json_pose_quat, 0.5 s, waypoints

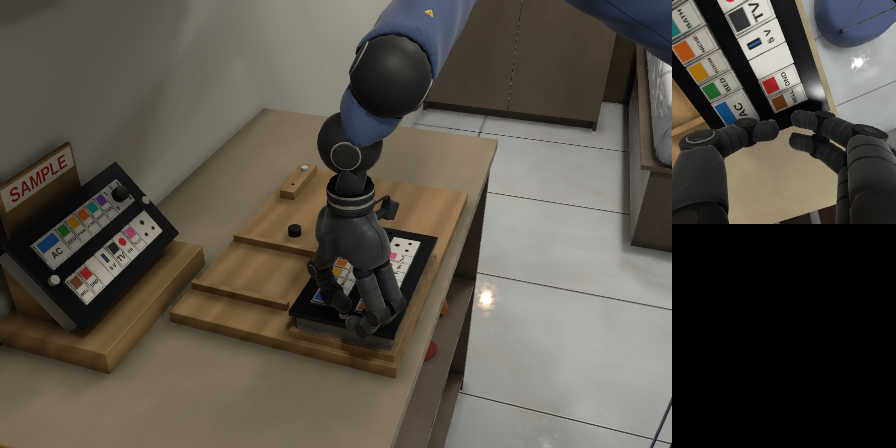R 704 153 79, -2 1 -100, -79 61 2, 12, tips 0 -18 156, 15 17 160, -15 17 160. Base. Camera 587 876 697, 16 -83 -54, -98 -18 -1
{"arm": {"position": [0.704, 0.153, 0.079], "rotation": [0.006, 0.443, -0.897, -0.006], "gripper": 0.012, "thumb": [0.000, -0.018, 0.156], "index": [0.015, 0.017, 0.160], "middle": [-0.015, 0.017, 0.160]}, "base": [0.000, 0.000, 0.000]}

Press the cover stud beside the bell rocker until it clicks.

{"arm": {"position": [0.703, 0.153, 0.060], "rotation": [0.007, 0.443, -0.896, -0.007], "gripper": 0.015, "thumb": [0.000, -0.020, 0.160], "index": [0.015, 0.017, 0.161], "middle": [-0.015, 0.018, 0.160]}}
